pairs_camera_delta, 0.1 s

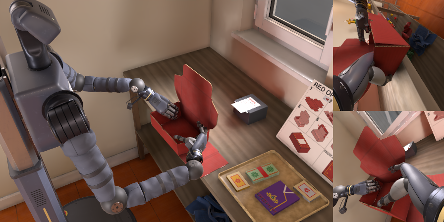R 92 85 1394, -49 -40 78, 85 -44 30, 96, tips 15 -12 123, 24 106 124, 7 106 126, -10 40 66, -21 40 59. L 21 15 1613, 61 36 71, -50 -52 69, 25, tips 11 -36 123, 19 -77 125, 4 -74 125, -13 -69 121, -28 -72 109. Base. Camera 1808, -5 -78 -63

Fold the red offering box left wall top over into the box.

R: position x=+1 y=+0 z=+1 thumb thumb_x=+0 thumb_y=+0 thumb_z=+0 index index_x=+0 index_y=+0 index_z=+0 middle middle_x=+0 middle_y=+0 middle_z=+0 ring ring_x=+0 ring_y=+0 ring_z=+0 little little_x=+0 little_y=+0 little_z=+0 | L: position x=+2 y=+4 z=+1 rotation rx=+1.3 ry=+0.2 rz=-0.4 grip=-1 thumb thumb_x=+0 thumb_y=-1 thumb_z=-1 index index_x=+0 index_y=+0 index_z=+0 middle middle_x=+0 middle_y=-1 middle_z=+0 ring ring_x=+0 ring_y=-1 ring_z=+0 little little_x=+0 little_y=-1 little_z=+0 | base forward=+0 left=+0 turn_left=+0.0
